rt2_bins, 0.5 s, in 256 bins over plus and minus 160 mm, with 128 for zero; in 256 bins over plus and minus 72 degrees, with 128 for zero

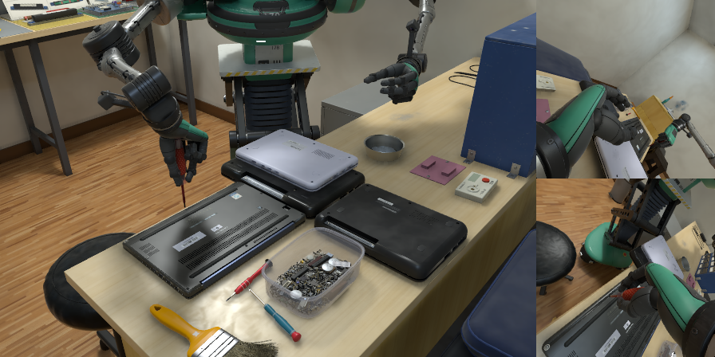R 527 -231 95, 18 -1 -98, -88 44 -17, 9, tips 15 33 124, 24 59 125, 5 56 125, -10 43 56, -22 42 51. L 363 211 207, 37 -93 -2, -93 -36 -3, 42, tips 15 -18 124, 23 -75 126, 6 -75 125, -10 -40 66, -21 -39 60. Base. Camera 1373 -137 584, -85 8 -51, 11 99 -2

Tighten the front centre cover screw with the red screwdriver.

0 128 128 123 128 128 128 253 129 128 128 128 128 128 128 128 128 128 128 128 128 128 128 128 128 128 128 128 128 143 128 128 128 128 128 128 128 128 128 128 128 128 128 128 128 128 128 128
